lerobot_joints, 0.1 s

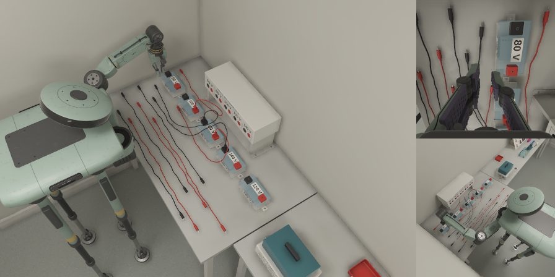R joints -88 110 78 81 -108 -105 -87, 614 385 190, 0 0 -100, 100 -1 0, 19. Torso joints 589. Base. Camera 87 -1012 1669, 29 49 -82, 86 -51 0
{"j1.pos": -88.3, "j2.pos": 109.7, "j3.pos": 77.7, "j4.pos": 81.2, "j5.pos": -108.1, "j6.pos": -104.5, "j7.pos": -86.6, "grip.pos": 16, "t1.pos": 588.8, "forward.pos": 0.0, "left.pos": 0.0, "turn_left.pos": 0.0}

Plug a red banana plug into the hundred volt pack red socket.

{"j1.pos": -88.3, "j2.pos": 109.7, "j3.pos": 77.7, "j4.pos": 81.3, "j5.pos": -108.2, "j6.pos": -104.5, "j7.pos": -86.7, "grip.pos": 16, "t1.pos": 588.8, "forward.pos": 14.5, "left.pos": 31.6, "turn_left.pos": 0.0}
